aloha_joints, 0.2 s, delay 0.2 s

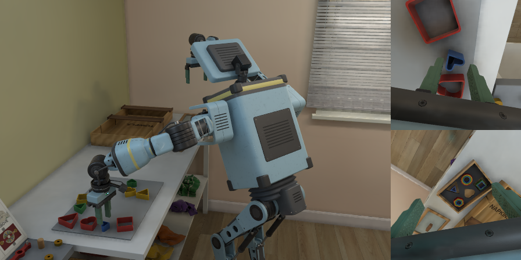R joints 145 3 -71 73 -67 116 -100, 431 20 411, 0 0 -100, 0 100 0, 110. L joints 98 130 -99 81 107 -69 -25, 29 776 61, 0 0 -100, -49 87 0, 40. Torso joints 399. Base. Camera -1098 1235 841, 74 -58 -35, -62 -79 1
[1.705, 2.276, -1.727, 1.410, 1.873, -1.204, -0.431, 0.36, 2.537, 0.057, -1.246, 1.272, -1.164, 2.016, -1.752, 1.00, 0.399, 0.000, 0.000, 0.000]

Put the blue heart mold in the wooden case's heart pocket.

[1.718, 2.266, -1.759, 1.406, 1.869, -1.179, -0.430, 0.36, 2.537, 0.057, -1.246, 1.272, -1.164, 2.016, -1.752, 1.00, 0.399, 0.000, 0.000, 0.000]
